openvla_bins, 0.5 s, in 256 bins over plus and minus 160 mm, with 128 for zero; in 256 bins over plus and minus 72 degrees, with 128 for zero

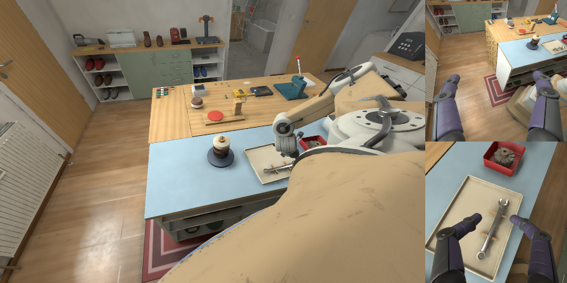R 383 61 749, 50 24 83, 60 59 -54, 49, tips 0 -34 146, 0 32 146. L -547 281 61, 12 -29 95, 99 2 -12, 126, tips 0 75 146, 0 -74 147. Base. Head -42 48. Camera 1584, 1 -68 -74

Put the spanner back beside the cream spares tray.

128 127 127 128 128 128 102 128 128 128 128 128 128 128 128 128 128 128 128 255 128 128 128 128 128 128 128 128 128 128 128
